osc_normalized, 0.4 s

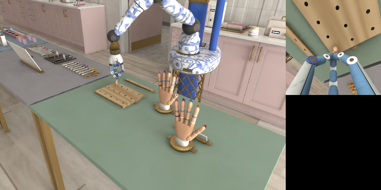R 386 -376 71, -4 2 -100, 13 -99 -2, 0, tips 0 -9 145, 6 3 146, -7 4 145. Base. Camera 1477 210 622, -82 -31 -49, -36 93 2

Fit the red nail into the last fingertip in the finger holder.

[0.002, -0.001, -0.052, 0.001, 0.012, -0.005, 1.00, 0.000, 0.000, 0.000, 0.000, 0.000, 0.000, 0.000, 0.000, 0.000, 0.000, 0.000, 0.000]
